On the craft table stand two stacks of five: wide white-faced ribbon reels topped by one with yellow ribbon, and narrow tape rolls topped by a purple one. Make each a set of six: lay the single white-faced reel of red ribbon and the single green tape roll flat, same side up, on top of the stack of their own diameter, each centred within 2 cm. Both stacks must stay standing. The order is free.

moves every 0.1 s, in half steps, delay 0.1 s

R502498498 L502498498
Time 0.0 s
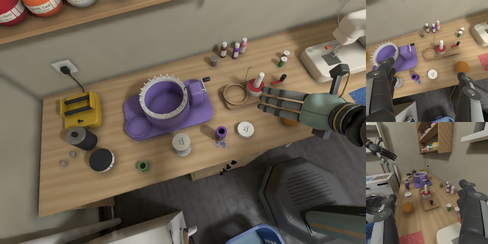C567 R675626380400507503503502600126t500425645i523574647m500574647r477574647e775668329 L561612309484574565598521500126t500576645i523426647m500426647r477426647e555592198

R502494498 L502494498
R502484498e500486500 L502484498e500486502
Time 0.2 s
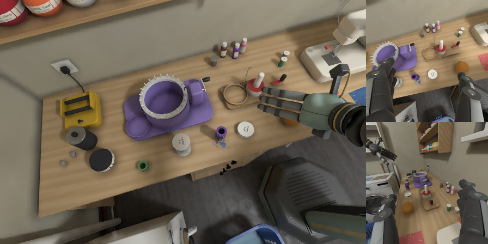C567 R675625380400507503503502600126t500425645i523574647m500574647r477574647e775668330 L561612309484574565598521500126t500576645i523426647m500426647r477426647e555592199

R502470498e500470498 L502470498e500470500
R502456498e500458500 L502456498e500458500
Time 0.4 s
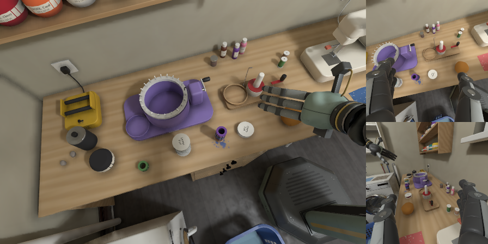C567 R675622380400507503503502600126t500425645i523574647m500574647r477574647e775665330 L561609309484574565598521500126t500576645i523426647m500426647r477426647e555588199

R502450498e500456506 L502448496e496456506
R502448498e498456506 L502448498e495456508
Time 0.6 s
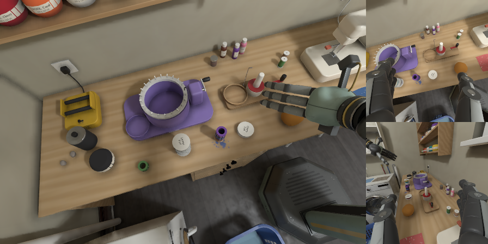C567 R675618380400507503503502600126t500425645i523574647m500574647r477574647e775662330 L561605309484574565598521500126t500576645i523426647m500426647r477426647e555586199

R500456498e498458502 L502456500e498458504
R500458498e500460500 L502458498e500458502
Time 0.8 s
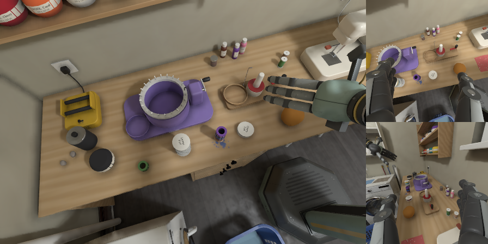C567 R675613380400507503503502600126t500425645i523574647m500574647r477574647e775657331 L561600309484574565598521500126t500576645i523426647m500426647r477426647e555581199

R502460498e500460500 L502460496e500460502
R502458498e500460500 L502458498e500460500
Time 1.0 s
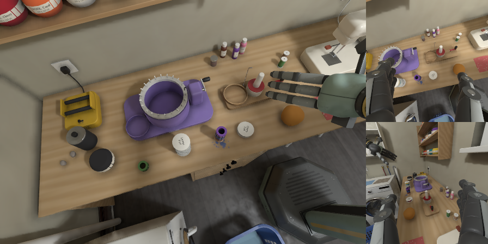C567 R675607380400507503503502600126t500425645i523574647m500574647r477574647e775651331 L561594309484574565598521500126t500576645i523426647m500426647r477426647e555575199

R502460498e500460500 L502460498e500462502
R502458498e500460500 L500458498e498460502
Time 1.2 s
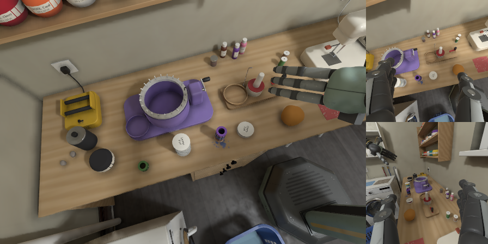C567 R675604380400507503503502600126t500425645i523574647m500574647r477574647e775649331 L561591309484574565598521500126t500576645i523426647m500426647r477426647e555572199

R502458498e500460500 L502458498e498460502
R502460498e500460500 L502460498e500460500
